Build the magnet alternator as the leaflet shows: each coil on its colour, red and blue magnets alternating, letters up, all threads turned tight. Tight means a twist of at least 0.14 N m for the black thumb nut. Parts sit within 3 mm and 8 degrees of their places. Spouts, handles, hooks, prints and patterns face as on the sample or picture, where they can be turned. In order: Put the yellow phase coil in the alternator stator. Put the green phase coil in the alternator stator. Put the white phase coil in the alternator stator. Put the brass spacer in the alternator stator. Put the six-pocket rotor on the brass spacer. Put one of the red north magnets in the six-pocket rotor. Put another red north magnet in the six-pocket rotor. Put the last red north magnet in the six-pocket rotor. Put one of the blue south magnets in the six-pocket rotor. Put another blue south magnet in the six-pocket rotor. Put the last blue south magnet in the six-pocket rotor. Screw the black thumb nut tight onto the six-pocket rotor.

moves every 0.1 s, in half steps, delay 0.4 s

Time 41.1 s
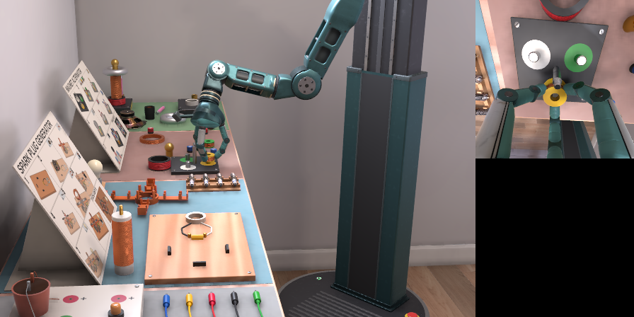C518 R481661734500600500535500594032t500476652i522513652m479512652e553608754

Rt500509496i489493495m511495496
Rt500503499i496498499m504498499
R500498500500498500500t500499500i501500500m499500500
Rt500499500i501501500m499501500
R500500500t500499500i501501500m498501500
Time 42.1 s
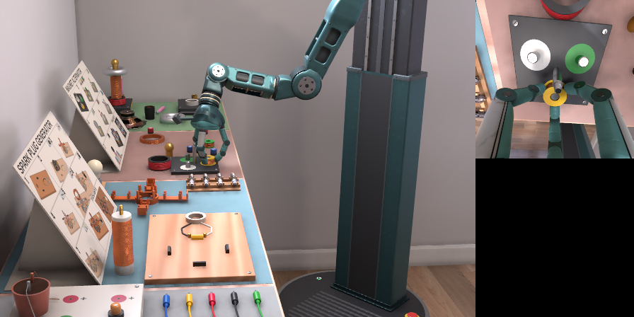C518 R481661734500600500534500594037t500473652i524514652m477513652e553608754

R500478500
R502460504500502503500t500498500i502501500m498501500
R506444515499510507500m498501500
R508440528497518513500
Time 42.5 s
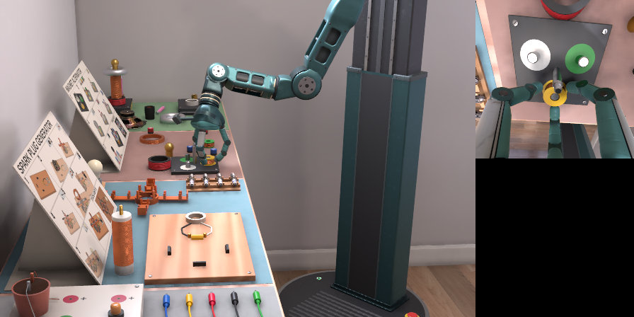C518 R481661734500600500534500594046t500468652i527516652m473516652e553608754

R511452537496524517500
R516470544496528520500
R515484548495532522500
R515492548495532522500
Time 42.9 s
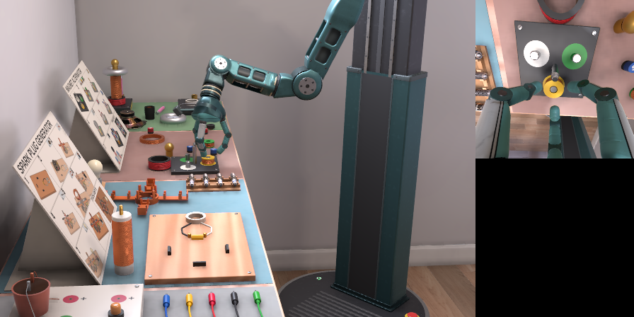C518 R482652736496600499539502592050t500467652i529517652m471517652e556610755

R513496550495532522500
R513498550495532522500
R515500548495530522500
R515502548495530522500
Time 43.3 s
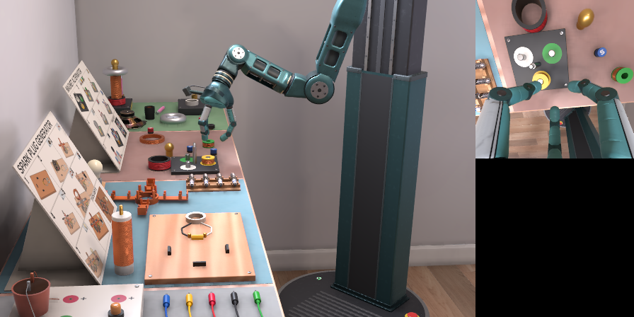C518 R484646745481598498556513582051t500466652i529517652m471517652e569614757

R515502548495532522500
R513502547493532521500
R513500547493530521500
R515500551495532519500
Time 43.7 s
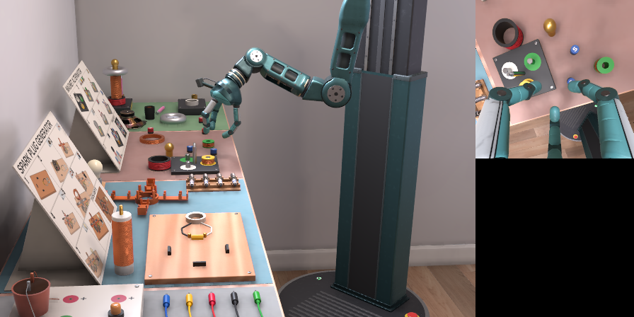C518 R486645756466594500570526567051t500466652i529517652m471517652e582616756

R515502557494534513500
R515502557493532505500
R510500550496524499500
R507500539498516499500
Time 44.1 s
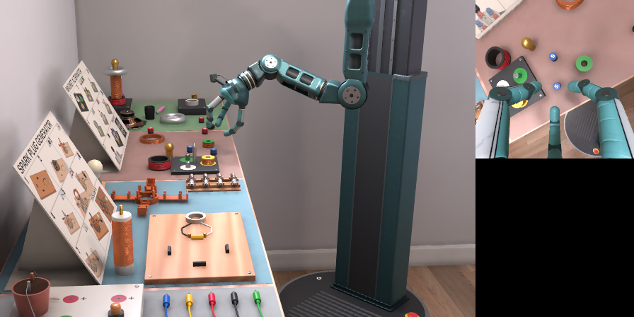C518 R489645766452588504578540548051t500466652i529517652m471517652e593616753

R503500521
hold
hold
hold
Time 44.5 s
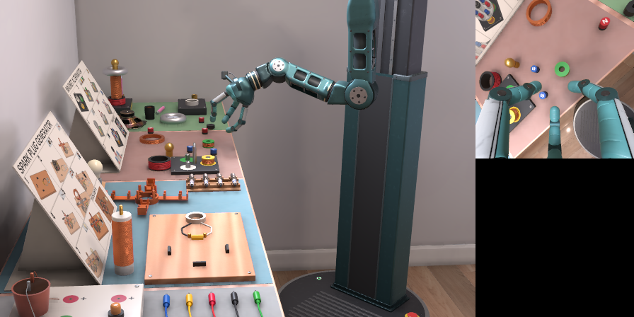C518 R492645777451586511585545529051t500466652i529517652m471517652e595615752

R492504504499500494500
R481508508497502487500
R471512513494502479500
R467518514492502472500
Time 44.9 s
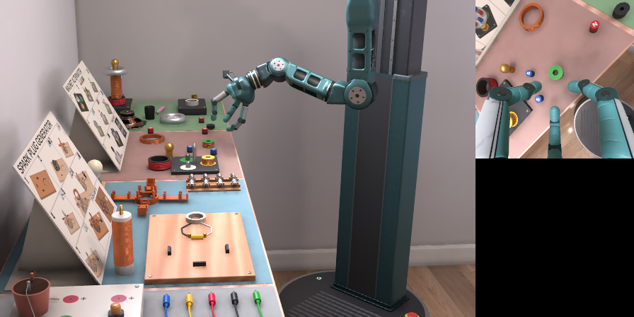C518 R492645779451586512585545528051t500466652i529517652m471517652e595615752

R466520516491500467500
R467522514491500464500
R469526513491502464500
R473530511491502467500
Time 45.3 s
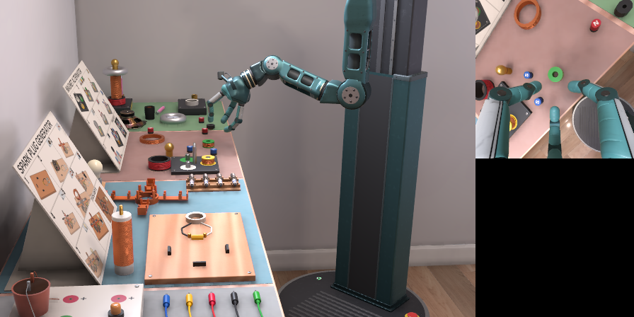C518 R488648781461591510590536526051t500466652i529517652m471517652e584616757

R480538509493502471500
R486544507493502476500
R495544503496500486500
R499536502
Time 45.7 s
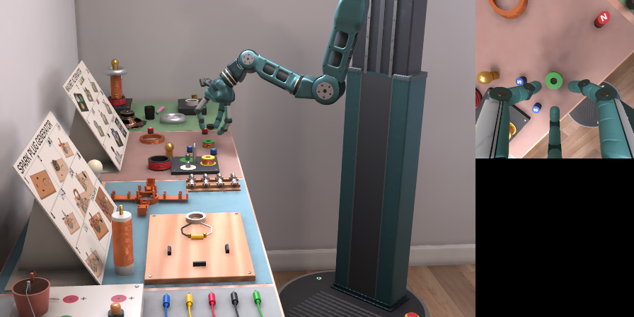C518 R482653783486599503596513523051t500466652i529517652m471517652e566612764

R501522498
hold
hold
hold
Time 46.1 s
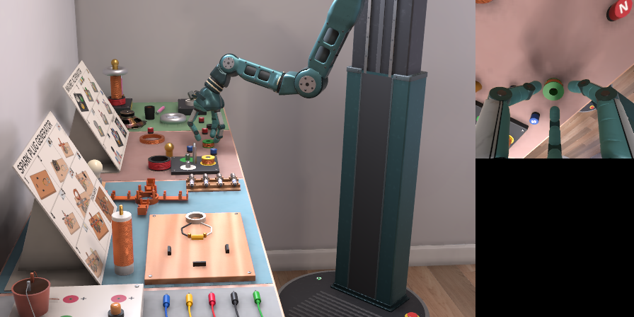C518 R480662785500600500597500523051t500466652i529517652m471517652e559610766

Rt500502500i498499500m502499500
Rt500508500i493496500m507496500
R500500500t500501500i499499500m502499500
Rt500505499i493496498m507496498
Rt500503500i498499500m503498500
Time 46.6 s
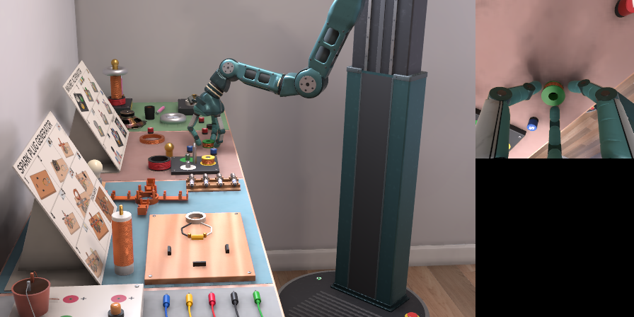C518 R480664784500600500597500523051t500466652i529517652m471517652e559610766

Ri497498500m504498500
Rt500503501i498499501m503498501
Rt500498500i497498500m499500500
Rt500503499i496498499m504497498
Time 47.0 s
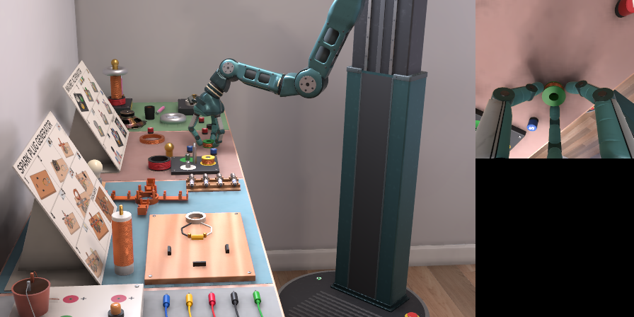C518 R480664784500600500597500523039t500471652i524514651m476514652e559610766

Rt500508497i491495496m510494495
Rt500510497i490494495m512493495
hold
hold
R500482500
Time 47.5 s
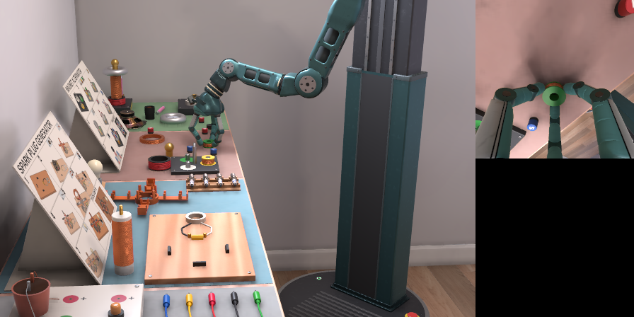C518 R480664784500600500597500523034t500473652i522513652m478513652e559610766

R498462499502500501500
R496444492504494508500
R497436479506486518500
R496444468507478524500t500509496i489494495m512494495
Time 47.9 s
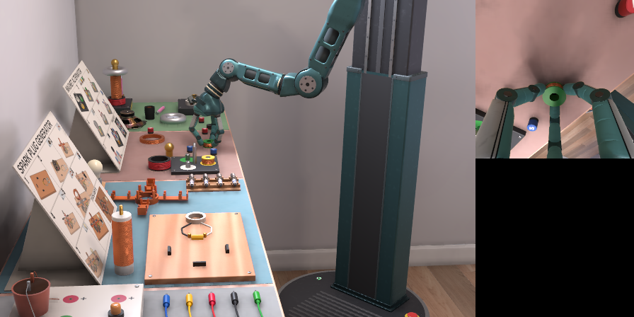C518 R480663784500600500597500523033t500474652i521512652m479512652e559610766

R492458462507472524500t500511496i487493494m514493494
R489470457508470522500t500512495i486492493m515492493
R486478454509470520500m515492493
R484486450508468519500m515492493
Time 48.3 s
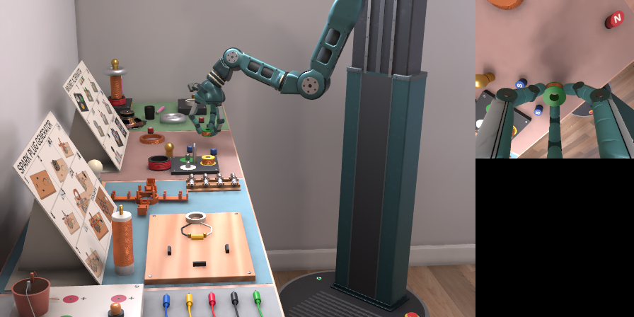C518 R479651781488599503594510532033t500474652i521512652m479512652e563612764

R484490448506466515500m515492493
R483494445505466504500
R481496445505466494500
R479496447503466484500
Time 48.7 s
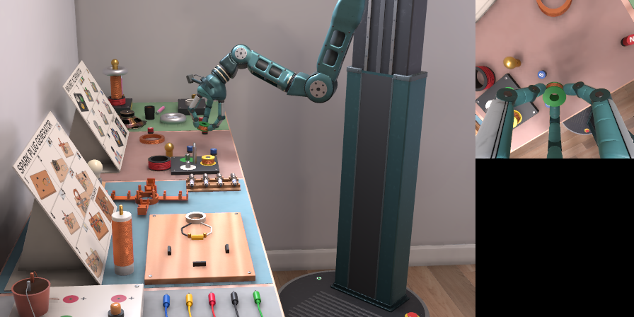C518 R475646771473596504582521553033t500475652i521512651m479512652e567613761

R478498448502468478500
R480498449503470477500
R481500451503470477500
R482502449503472477500
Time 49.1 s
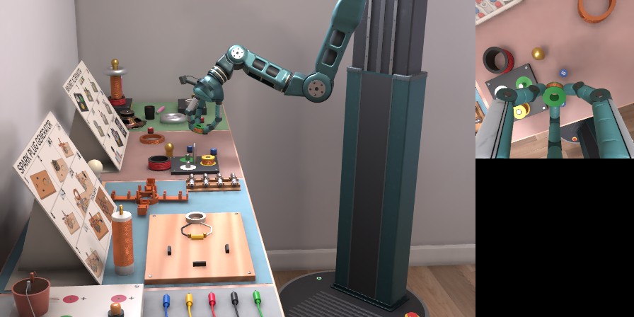C518 R472645760474597501567517572033t500475652i521512651m479512652e561611760

R482506449501476477500
R483512455500480484500
R488518464500486490500
R495514481
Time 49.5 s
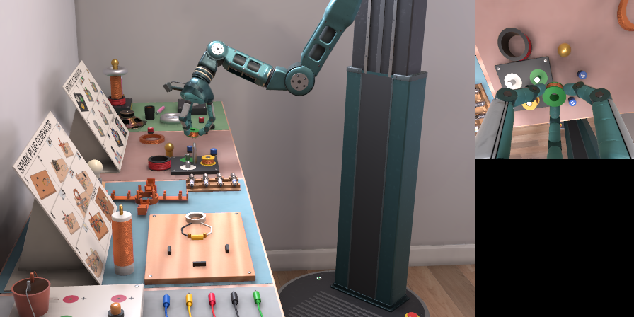C518 R468645749491600500552505585033t500475652i521512651m479512652e546605759

Rm516492493
Rm516493493
Rm516493493
R500502500i486493494m516493493
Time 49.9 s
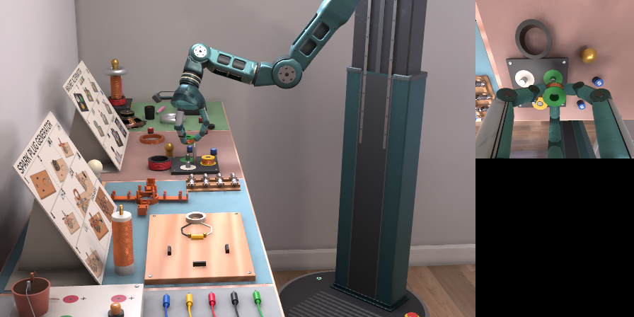C518 R466649741500600500543500590033t500475652i521512651m479512652e539600756

R498516499m516493493
R500532500i486493494m516493493
R500536500i486493494m516493493
R500532500i486493494m516493493
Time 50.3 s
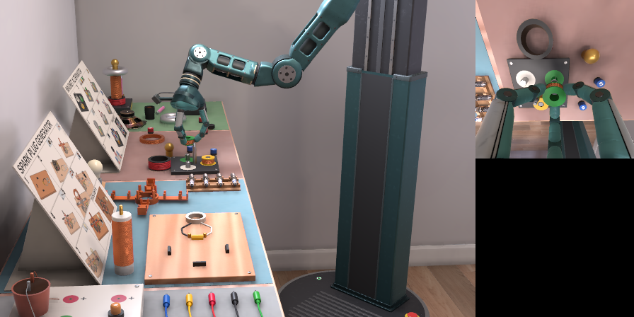C518 R466649741500600500543500590033t500475652i521512651m479512652e539601756

R500526500i486493494m516493493
R500524500i486493494m516493493
R502524501i486493494m516493493
R502524501i486493494m516493493
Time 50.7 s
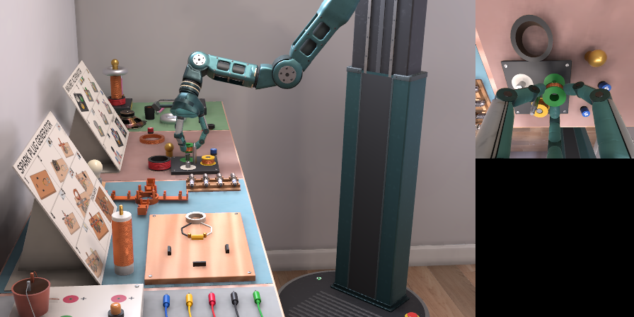C518 R466655741500600500543500590033t500475652i521512651m479512652e539601756

R502514501i486493494m516493493
Ri486493494m516493493
Ri486493494m516493493
Ri486493494m516494493
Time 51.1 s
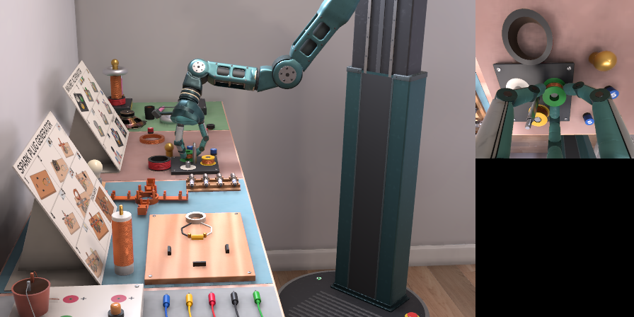C518 R466661741500600500543500590033t500474652i521512651m479512652e539601756

Rt500509496i489495495m512495495
Rt500503499i496498499m504498499
R500500500500498500500t500499500i501500500m499500500
Rt500499500i501501500m499501500
Rt500498500i502501500m498501500
Rt500498500i502501500m498501500
Rt500496500i503502500m497502500
Rt500497500m496502500
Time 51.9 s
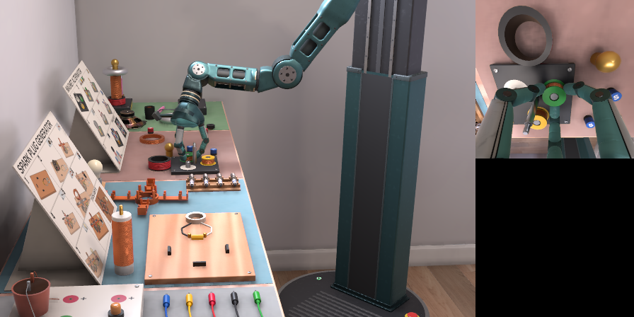C518 R466661741500600500542500591035t500473652i523513652m478513652e539601756

R500496500i503502500
R500482500t500499500m497502500
R500468500
R501458498498500509500t500499500
R503456500498500519500t500498500i502501500m498501500
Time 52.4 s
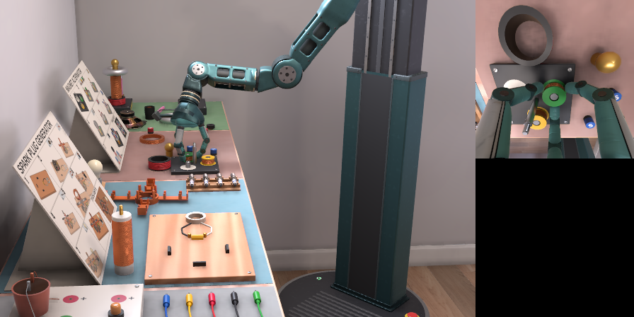C518 R466661741500600500542500591044t500469652i526515652m474515652e539601756

R506458499498500527500
R507462498496500533500
R505466497495500535500
R505468497495500535500
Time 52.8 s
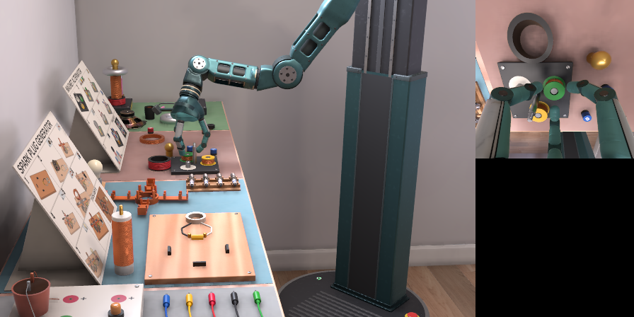C518 R466654741495600499542503591047t500468652i527516652m472516652e543603756

R507468495498498534500
R509470492496498533500
R510472488496498533500
R511474486496498530500
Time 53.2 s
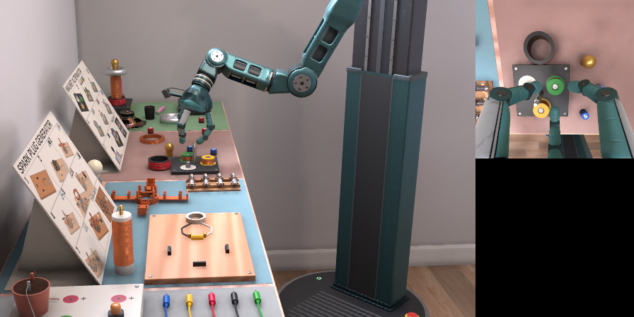C518 R466646741472596496540515590050t500466652i529517652m471517652e555609757

R514480483498496522500
R514488483498494512500
R507494488498496506500
hold
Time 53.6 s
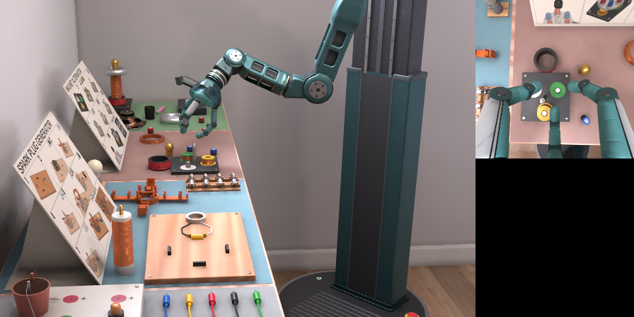C518 R467640739450586493534527590051t500466652i529517652m471517652e567613756

hold
hold
B500500498
B500500491
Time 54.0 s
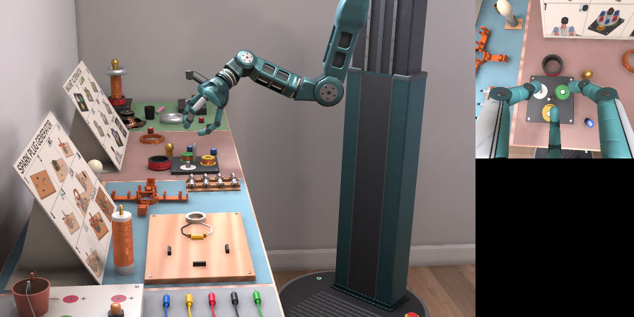C518 R469637736443581490529531591051t500466652i529517652m471517652e571614756

B501500482
B502500472
B502500463
R499500502 B502500455
R500500503 B503500448
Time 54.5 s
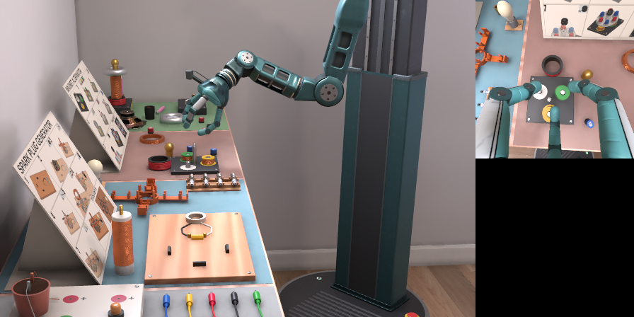C518 R469637738443582491530531590051t500466652i529517652m471517652e570614756

B504500441
B504500434
B504500429
B504500425
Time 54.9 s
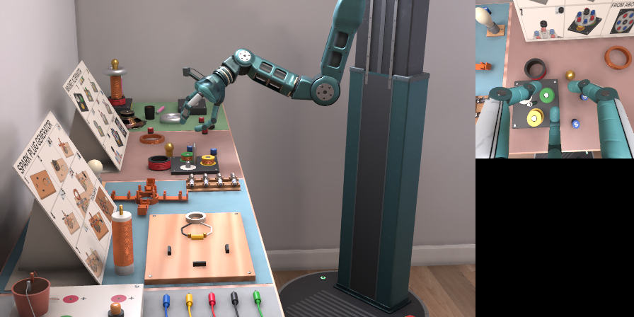C518 R465637753442582498540531586051t500466652i529517652m471517652e568614760

B504500421
R502500501 B504500417
B505500416
B505500415
